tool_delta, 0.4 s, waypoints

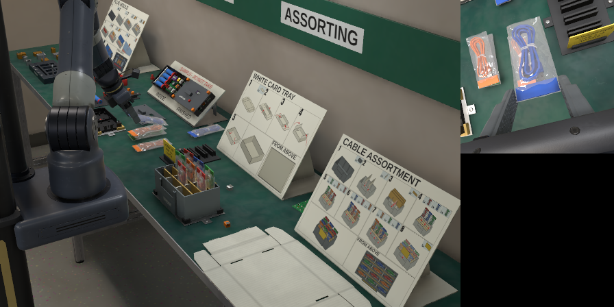R -330 848 2026, 36 89 27, 52 5 -85, 55. Base. Camera 1000, 0 44 90, 100 0 0

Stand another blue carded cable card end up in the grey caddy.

R496594412503449509497 B500500500
